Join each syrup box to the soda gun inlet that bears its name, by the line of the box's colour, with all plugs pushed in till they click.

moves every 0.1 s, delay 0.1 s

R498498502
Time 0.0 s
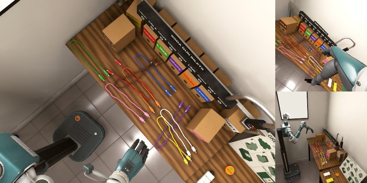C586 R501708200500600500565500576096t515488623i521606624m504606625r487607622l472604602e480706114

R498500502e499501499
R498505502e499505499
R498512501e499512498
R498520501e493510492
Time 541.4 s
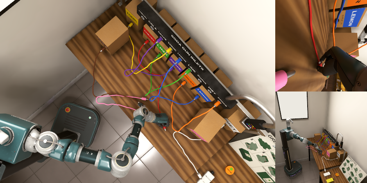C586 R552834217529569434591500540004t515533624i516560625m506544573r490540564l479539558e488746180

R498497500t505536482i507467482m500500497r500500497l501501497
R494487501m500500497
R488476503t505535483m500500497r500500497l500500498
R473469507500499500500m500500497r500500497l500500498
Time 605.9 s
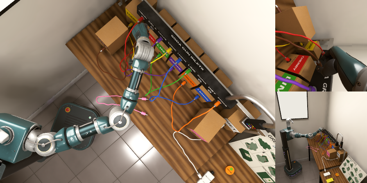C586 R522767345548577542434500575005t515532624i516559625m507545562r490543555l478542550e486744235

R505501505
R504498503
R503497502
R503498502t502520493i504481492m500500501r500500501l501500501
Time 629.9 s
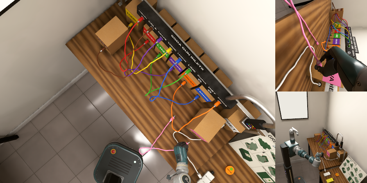C586 R581815190560570540444500583004t514533624i516559625m507545563r490543555l478542550e592748080

R505500508500484500500t504523491i505476489m500501499
R504499506501489500500t503515495i503484494
R501499504501494500500
R499500501t502515495
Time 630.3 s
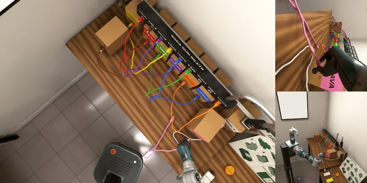C586 R583815194549570552427500569004t514533624i516559625m507546562r490543555l478542550e592746081

hold
Rm500499501
hold
hold
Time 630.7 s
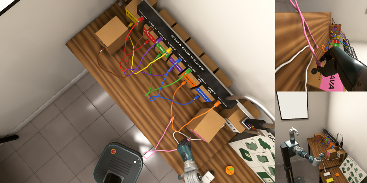C586 R584815194548569554426500567005t514533624i516559625m507546562r490543555l478542550e592746081

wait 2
R498500500
R497500500
hold
R497500500
hold
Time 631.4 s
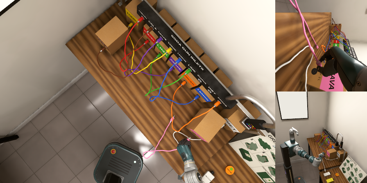C586 R583815195548569553426500567004t514533624i516559625m507545563r490543555l478542550e592746081

hold
hold
R505508502498500501500
R512516504496499503500
R517519507496499504500
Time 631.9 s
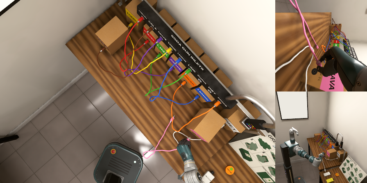C586 R584816195548570553426500567004t514533624i516559625m507545563r490543555l478542550e593746082

R517516509497500503500
R511510509
R506504509
R503500506
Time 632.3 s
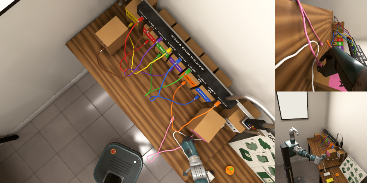C586 R591823199544574550425500567004t514533624i516559625m507545563r490543555l478542550e594743091

R502498504
R501498503
R501499503t503519494i503480492
R501501504t503522492i503477490
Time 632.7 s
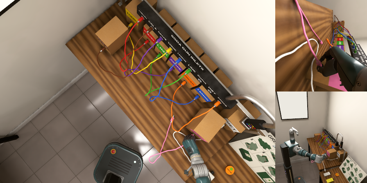C586 R592823200544575550425500567004t514533624i517560625m507545563r490543555l478542550e594741093

R501501505t503526490i504474488
Rt503529488i502471485
R498500502t505532485i502468482
R499499501500500500500t506533484i506467482
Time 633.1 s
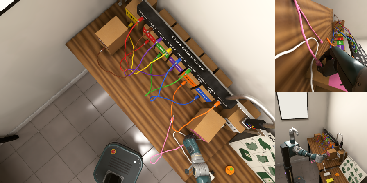C586 R593824201544575550426500567003t514533624i517559625m507545563r490543555l478542550e595741095

hold
R500498501
hold
hold
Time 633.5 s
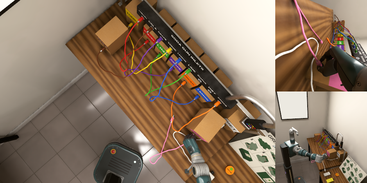C586 R593824201544575549425500567003t514534624i516559625m507545563r490543555l478542550e595741094

R499499501
hold
hold
R498499500t503518494i503482493
Rt500499500i500499500
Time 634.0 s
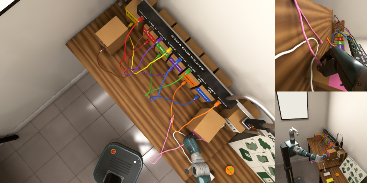C586 R593824201544575549425500567003t514534624i516559625m507545563r490543555l478542550e595741094

R497499499i500501500
R495499497t500499500i500501500
R487501489t500498500i500501500
R481502482t500498500i500501500
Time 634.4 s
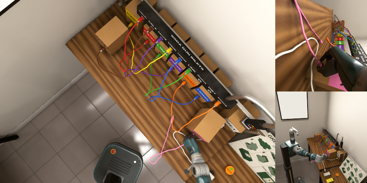C586 R593824201544575550425500567007t514532624i515562626m507545563r490543555l478542550e595741094

R484501484t500497499i500502499
Rt500497500m500500501r500499501l500499501
Rt501498500i500502500m500499505r500498504l500498503
Rm500499504r500497505l501498506
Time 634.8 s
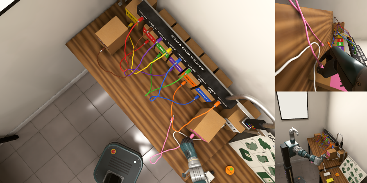C586 R589824195544575550426500567011t514528624i516564625m507545563r490542556l478542551e594745087

R497500500t501500501m500499507r500499506l501499504
Rm499500504
Rm499501504r500500502l501498503
Rm500500502r500500502
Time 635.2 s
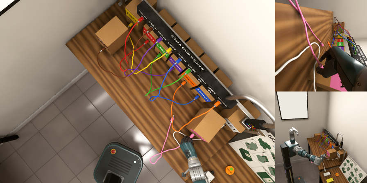C586 R589824196544575550426500567011t515528625i516565625m506543570r490541562l479540556e594745087

Rm500500503r500500502
Rr500500502l500500501
Rm500500502r500500502l500501501
R497500500501500499500t500506500i500495500l500501501
R497501499504500497500m500500501
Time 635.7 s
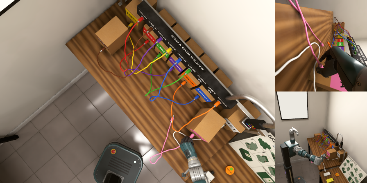C586 R589824196544575550425500567011t515528625i516565625m506543574r490540565l479539559e594745087

R497501499504500496500t500506500i500495500
Rt501506498i501494498
Rt502521492i503480492m500500498r500500498l500500498
R498499500t500505499i500495499m500501500r499500500l500500501
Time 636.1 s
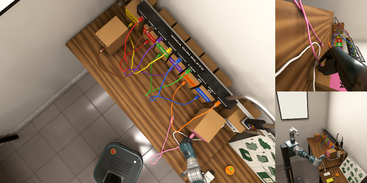C586 R589824196547571552425500567000t515538623i516556624m506543574r490540565l479539559e593748085

Rt500504499i500496499m500500498r500500499l500500499
Rr500500499
R499500501t501505499i501495499m500500498l500500498
R501499503t500505499r500500498
R503498506m500500499
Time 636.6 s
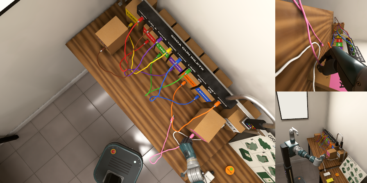C586 R589824196547571552425500567000t516537624i516556625m506544572r490540564l478539558e593748085

R505497508t500506498i501495498m500500499
R505498508501501499500r500501499l501501499
Rt499508498i501493498m500500498r500501498l501501498
Rt499509498i501492498m500500497r500501497
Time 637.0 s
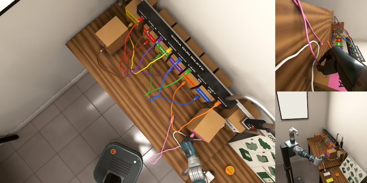C586 R590823197547571552426500567000t517537624i517556625m506544571r490541562l479540557e593748087

Rt499510497i501491497m500500497l500500498
Rt499511496i501490496m500500497r500500497l500500498
Rt499508498i500493498r500500498
R498501500t500503499i500498499m500500501r500500501l500500501
R496501497t500499500i500501500
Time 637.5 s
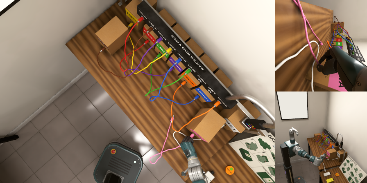C586 R590823197547571552426500567000t517537624i516556625m506544567r490541559l479540554e593748087

R495503497t500499500i500502500
R495504496t501498500i501502500
Rt501498500i500502500
Rt501498500i500503500
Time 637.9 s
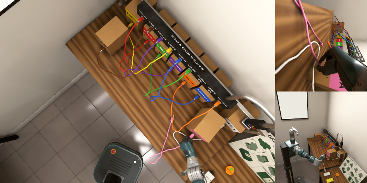C586 R589824197547571552426500567002t516534625i516558625m507544568r490541561l479540555e593749085

Ri500502500
Rt499499500i499502500m500500502r500500502l500500502
Rt499499500r500499503l501499503
Rm500500502
Rt499499500m500500502r500500502l500500502
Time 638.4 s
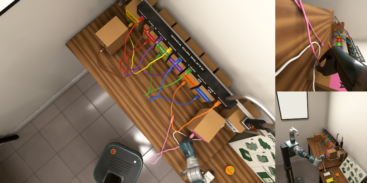C586 R589824196547571552426500567005t516532625i516561625m507544570r490541563l479539557e593749085

Rt499503500i500497501m500500504r500500503l500500502
R498500499t501515495i502488496m500500502r500500501l500500501
Rt500503500i500499500m500500502r500500502l500500501
Rt500504499i501496499r499500500
Rt501513495i502486495m500500498r500500498l500500498
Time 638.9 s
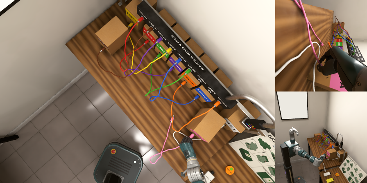C586 R589824196547571552426500567000t516537624i516558625m507544573r490540565l479539559e593749085

Rt503525489i505474488m500500497r500500497
R499499500t503527487i505472486m500500497r500500497l501500497
R500499502t503525489i505475488m500500497r500500497l501501497
R502499504t502517493i503482492m500500497r500500497
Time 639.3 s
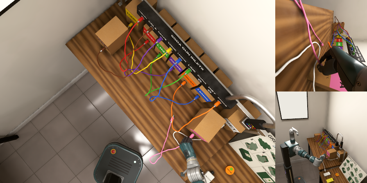C586 R589824196547571552426500567000t515538623i516556625m507544571r490540563l479539557e593749085

R504499506t502516494i503483493m500500497r500500497l501501498
R505499507t501516494m500500497r500500497l500500498
Rt501517494m500500497l500500498
Rt500516494m500500497r500501497l500500498
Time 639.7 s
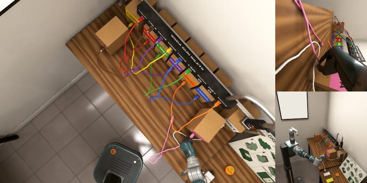C586 R589824197547571552426500567000t517538623i517557625m507544568r490540560l479540554e593748086

R503499504i502484494m500500497l500501498
hold
Ri501483493m500501498r499501499l500501499
R503500505
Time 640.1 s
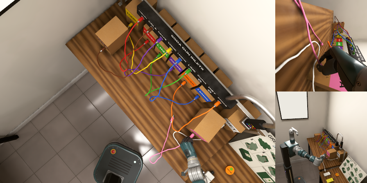C586 R590824197547571552426500567000t518538623i518557625m507544564r490541557l478541552e593748087

R505499507
R508498510i503484494r500502499
R511498513501500500500
R513498514
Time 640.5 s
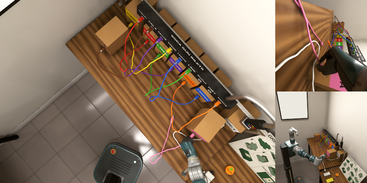C586 R590824198547571552426500567000t519538623i516557625m507545563r490542556l478542551e594747088

R511498512
Rt498515495
hold
hold
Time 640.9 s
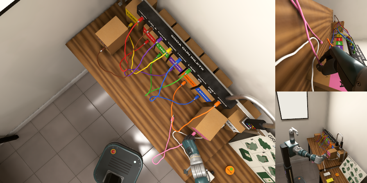C586 R593824200546571553425499566000t519538623i517557625m507545563r490543556l478542551e594744092

Rt498514495i502485494
Rt498512496i501487495
Rt498511496
R500499502t498509497i501490496m500500501r500499501
R498499500t497501499i500498499m500500502r500498503l500500502
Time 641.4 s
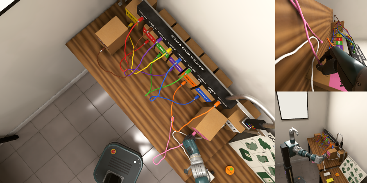C586 R593824201546571553425499567000t519537624i516557625m507545563r490543556l478542551e594744092

R497499499t497492500i499508500m500499506r500499505l501497505
R497499499t497488501i499511501m500499506r500498506l501498504
R496495498t498488501i499511501r500499504l500499503
R494487497t499494500i499506500l500500502
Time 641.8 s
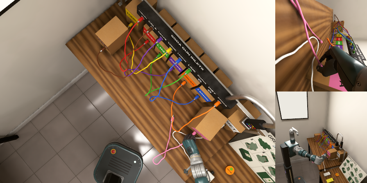C586 R593824200547571553426499567011t516529624i516566625m507544569r490541562l479539556e594746090

R488478495i500501500m499500502r500500502
R479474494r500500502l500500502
R476476494m500500502r500500502
R479482496m500500502r500500502l500500502
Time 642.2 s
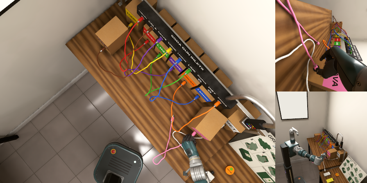C586 R588815199547571553426499567016t515525624i515569626m506544571r490541564l478539558e593744085

R487490498m500500502
R493496499m500500502l501500501
Rm500500502
hold
